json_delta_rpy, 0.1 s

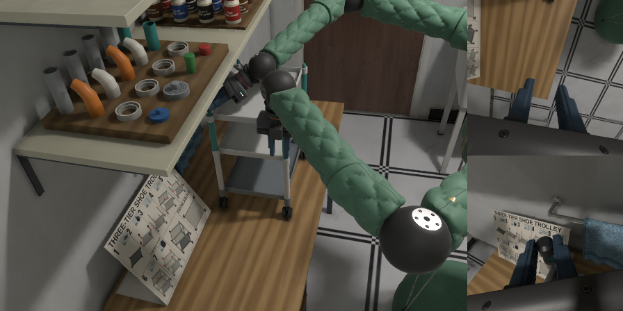R 967 140 474, 74 50 -46, 56 -83 0, 22. L 691 332 478, 2 1 -100, -100 -1 -2, 30. Base. Camera 446 1259 1298, 29 -70 -65, -95 -30 -10

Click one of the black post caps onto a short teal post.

{"right": {"position": {"x": 0.6, "y": 0.1, "z": -3.5}, "grip": 0.00}}
